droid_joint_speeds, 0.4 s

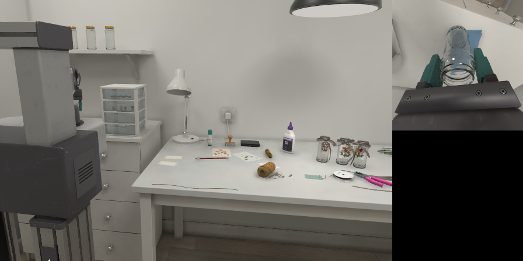R joints -29 160 160 0 -90 0, 678 350 135, 0 -1 -100, -48 88 0, 54. Torso joints 698. Base. Camera -669 -545 397, 96 16 -25, 17 -99 1

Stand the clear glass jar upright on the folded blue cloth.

[0.00, 0.092, 0.092, 0.00, 0.00, 0.00, 0.53, 0.000, 0.000, 0.000, 0.000]
